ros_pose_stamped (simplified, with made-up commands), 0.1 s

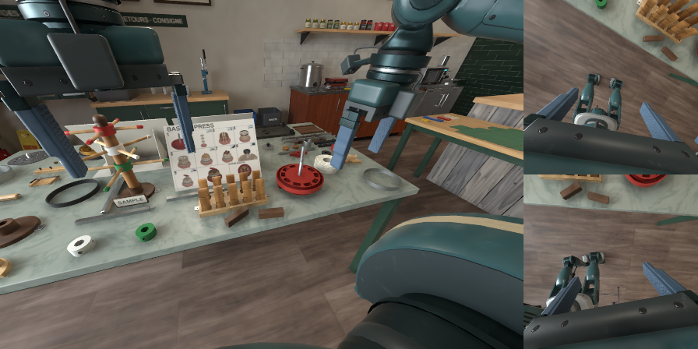R 264 -348 380, 5 2 -100, 5 -100 -2, 110. L 352 -12 430, 0 0 -100, 0 -100 0, 110. Base. Camera 105 -45 530, 71 -42 -57, -51 -86 0
right_pose: {position: {x: 0.2641, y: -0.3479, z: 0.3801}, orientation: {x: -0.999, y: -0.023, z: -0.026, w: 0.011}}
right_gripper: {position: 0.1100}
left_pose: {position: {x: 0.3522, y: -0.0117, z: 0.4299}, orientation: {x: 1.000, y: 0.000, z: 0.000, w: 0.001}}
left_gripper: {position: 0.1100}
base: {forward: 0.0000, left: 0.0000, turn_left: 0.000}

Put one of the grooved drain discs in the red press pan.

right_pose: {position: {x: 0.2832, y: -0.3738, z: 0.3799}, orientation: {x: -0.996, y: -0.058, z: -0.069, w: 0.018}}
left_pose: {position: {x: 0.3523, y: -0.0118, z: 0.4301}, orientation: {x: 1.000, y: 0.000, z: 0.000, w: 0.000}}
